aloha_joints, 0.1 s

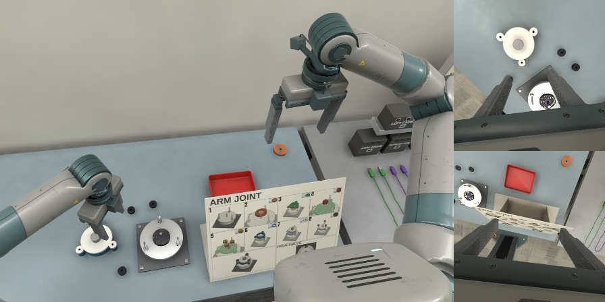R joints 101 39 -64 114 -67 115 -97, 487 -189 470, 0 0 -100, 0 -100 0, 128. L joints 69 55 -76 119 -102 93 117, 517 287 156, 1 0 -100, 81 -58 0, 76. Torso joints 800. Base. Camera 59 170 1079, 54 -24 -80, -29 -95 9
[1.205, 0.953, -1.320, 2.081, -1.788, 1.625, 2.044, 0.60, 1.762, 0.673, -1.123, 1.993, -1.171, 2.010, -1.697, 1.00, 0.800, 0.000, 0.000, 0.000]

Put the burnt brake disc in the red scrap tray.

[1.225, 0.825, -1.340, 2.147, -1.779, 1.676, 2.233, 0.52, 1.762, 0.673, -1.122, 1.994, -1.171, 2.010, -1.696, 1.00, 0.800, 0.000, 0.000, 0.000]
